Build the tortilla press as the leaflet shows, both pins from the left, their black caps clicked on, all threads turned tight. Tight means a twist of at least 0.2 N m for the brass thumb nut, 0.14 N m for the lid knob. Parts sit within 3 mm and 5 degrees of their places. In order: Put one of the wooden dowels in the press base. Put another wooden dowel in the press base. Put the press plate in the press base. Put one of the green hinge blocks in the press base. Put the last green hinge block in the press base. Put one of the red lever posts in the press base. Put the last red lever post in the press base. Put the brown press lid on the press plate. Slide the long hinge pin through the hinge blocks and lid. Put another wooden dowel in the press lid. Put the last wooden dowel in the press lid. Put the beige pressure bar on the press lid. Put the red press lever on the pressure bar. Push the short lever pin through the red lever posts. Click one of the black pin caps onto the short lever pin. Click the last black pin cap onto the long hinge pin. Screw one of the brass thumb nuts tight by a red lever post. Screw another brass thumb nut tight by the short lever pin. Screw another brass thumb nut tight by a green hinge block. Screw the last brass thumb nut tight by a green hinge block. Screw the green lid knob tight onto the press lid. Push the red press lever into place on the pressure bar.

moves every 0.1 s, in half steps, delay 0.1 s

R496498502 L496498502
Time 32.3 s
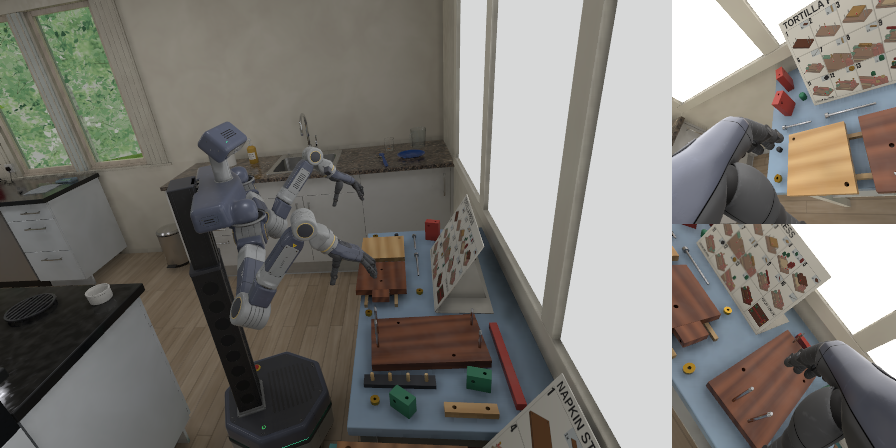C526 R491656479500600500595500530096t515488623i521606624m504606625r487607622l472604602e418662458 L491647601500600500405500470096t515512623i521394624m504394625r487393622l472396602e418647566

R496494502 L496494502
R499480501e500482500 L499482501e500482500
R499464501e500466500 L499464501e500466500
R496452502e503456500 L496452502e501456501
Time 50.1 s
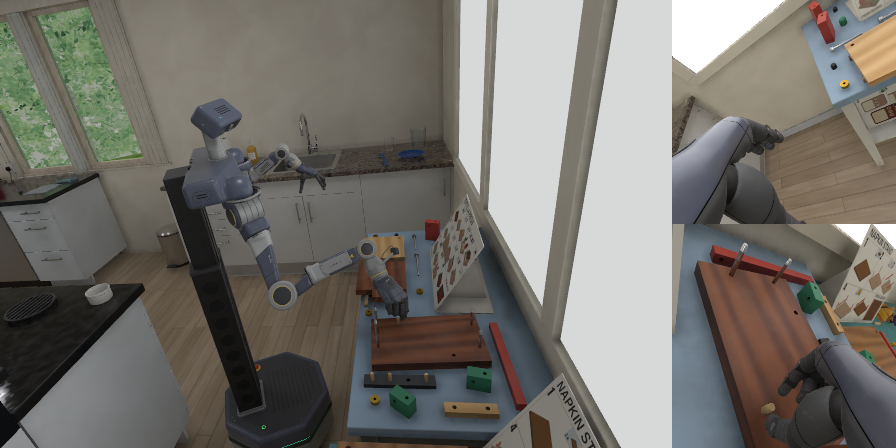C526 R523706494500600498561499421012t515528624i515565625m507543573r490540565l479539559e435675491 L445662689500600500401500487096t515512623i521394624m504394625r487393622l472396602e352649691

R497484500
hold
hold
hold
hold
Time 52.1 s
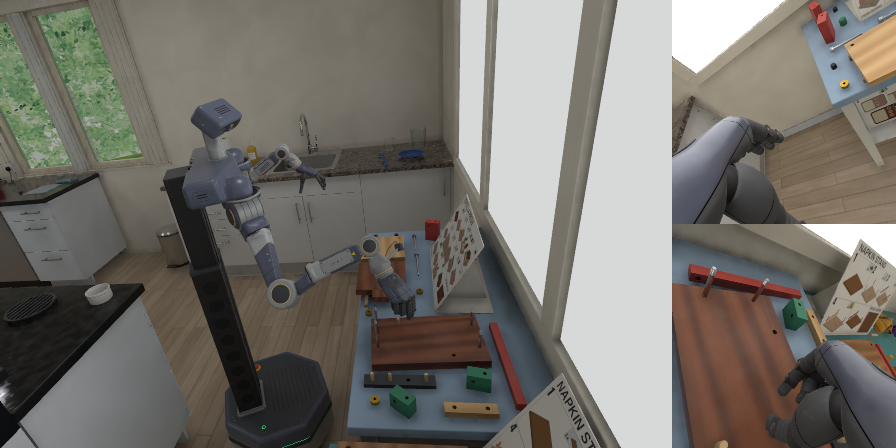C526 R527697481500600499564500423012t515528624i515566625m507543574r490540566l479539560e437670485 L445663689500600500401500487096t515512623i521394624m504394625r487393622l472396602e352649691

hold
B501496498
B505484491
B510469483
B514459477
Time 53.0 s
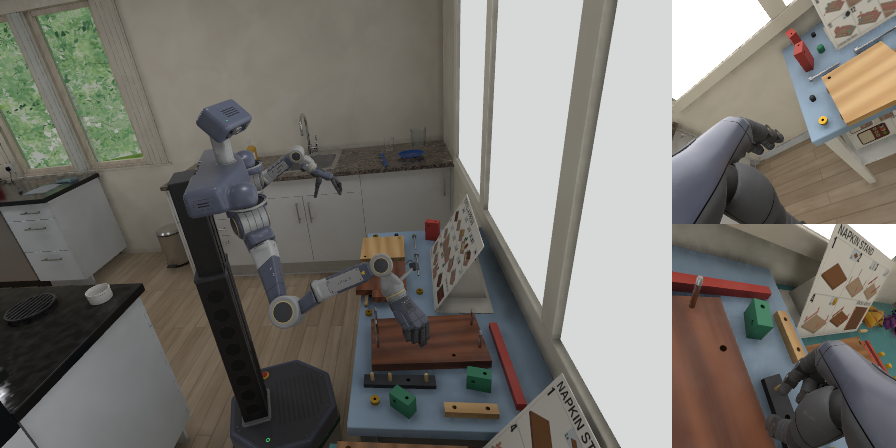C526 R533698451499600500558500418012t515528624i515566625m507543574r490540566l479539560e442670463 L468662664499600501400499495096t515512623i521394624m504394625r487393622l472396602e374649675

hold
hold
hold
hold
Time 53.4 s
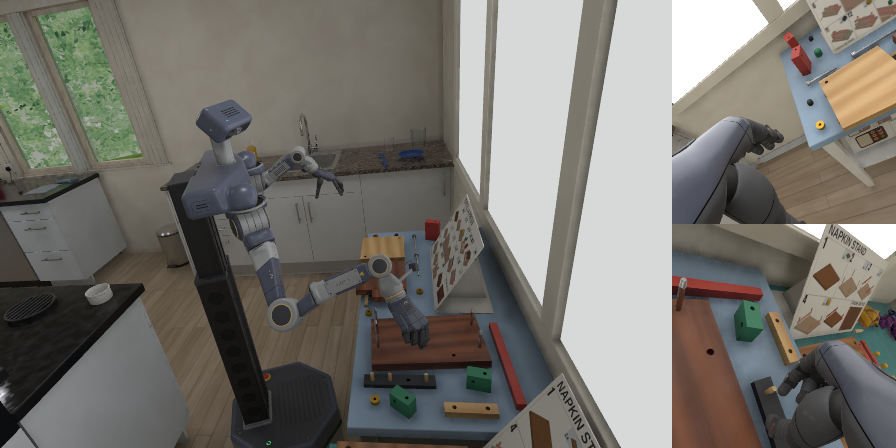C526 R531696451500600499557499418012t515528624i515566625m507543574r490540566l479539560e442670461 L467663665500600499400500495096t515512623i521394624m504394625r487393622l472396602e375649673

hold
hold
hold
hold
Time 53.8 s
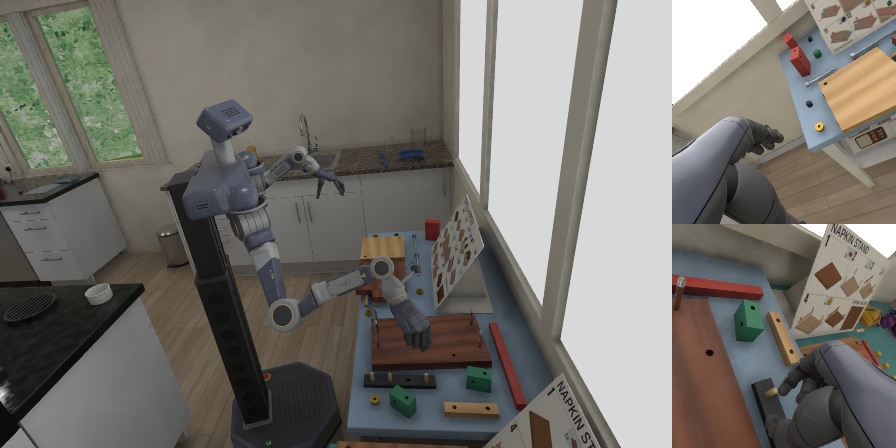C526 R532697449499600499557500418012t515528624i515566625m507543574r490540566l479539560e442670460 L469662663499600500400499496096t515512623i521394624m504394625r487393622l472396602e376649673

hold
R504508482500498500500
R509518462500496500500
R513524446501494499500
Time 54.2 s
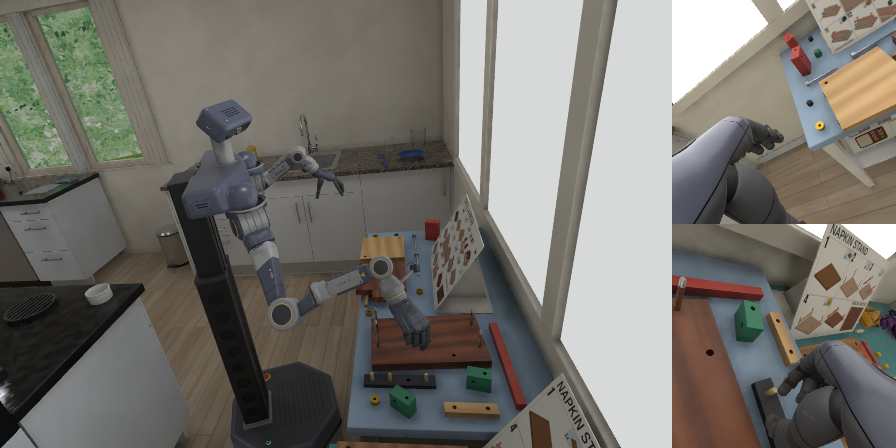C526 R532698448500600499558500418012t515528624i515566625m507543574r490540566l479539560e442670460 L468663664500600500400500496096t515512623i521394624m504394625r487393622l472396602e375649673

R513528443501494499500
R508532463
R501530484500498500500
R498520496
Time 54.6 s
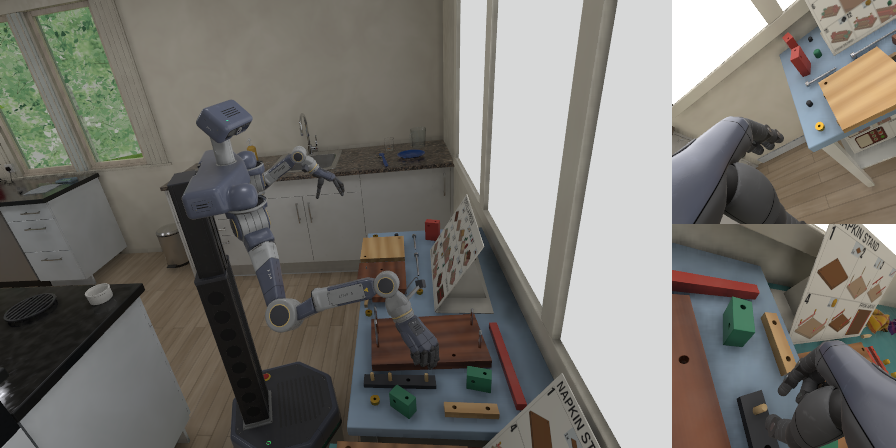C526 R535704438500600500560500420012t515528624i515566625m507543574r490540566l479539560e441670459 L468662663500600500400500496096t515512623i521394624m504394625r487393622l472396602e375649673

R499506499
hold
hold
hold
R499514499
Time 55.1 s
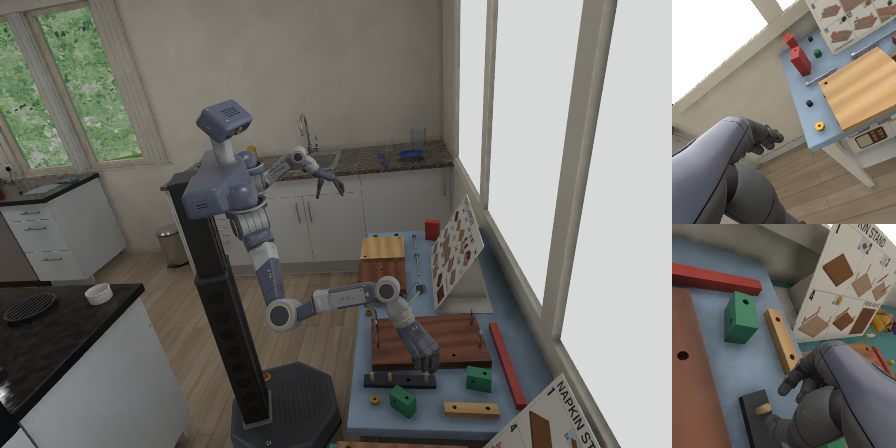C526 R535707437500600500561500421012t515528624i515566625m507543574r490540566l479539560e441670460 L468662663500600500400500496096t515512623i521394624m504394625r487393622l472396602e375649673

R499530499t500505500i500497500e494504503
R499534499i500496500e494506503
R499530499499500499500t500505500e496506504
R497518500t500505500i500496500
